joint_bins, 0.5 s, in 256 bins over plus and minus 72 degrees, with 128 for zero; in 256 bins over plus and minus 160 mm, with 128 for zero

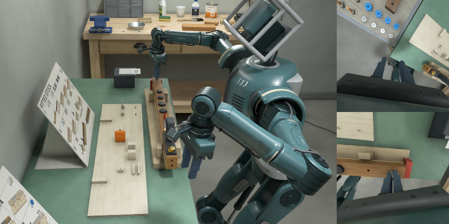R joints 62 91 -56 94 -89 96 166, 365 -541 985, 0 0 -100, 30 -95 0, 5. L joints 105 86 -75 110 -78 109 -136, 358 419 1113, 14 -7 -99, 28 -96 10, 36. Torso joints 382. Base. Camera 523 1261 1733, -11 -88 -47, -99 11 3

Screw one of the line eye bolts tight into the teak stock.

127 128 129 128 128 129 101 79 128 128 128 128 128 128 128 83 128 128 128 128
